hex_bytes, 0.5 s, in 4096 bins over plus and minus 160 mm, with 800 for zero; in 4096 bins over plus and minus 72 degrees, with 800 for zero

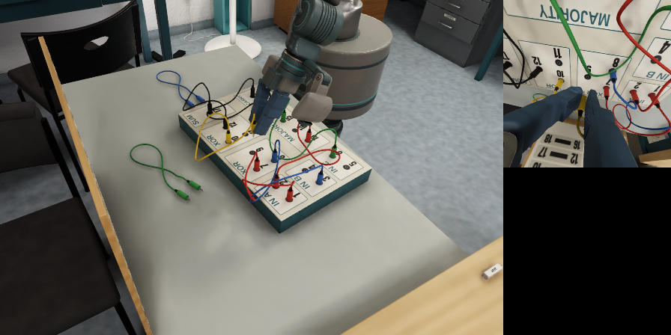R 33 523 664, -40 89 -20, 45 1 -89, 10. Base. Camera 1402, 2 70 72, 100 -3 0

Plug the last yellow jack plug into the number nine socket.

8AE8119557EF7FC81BFF7800800800
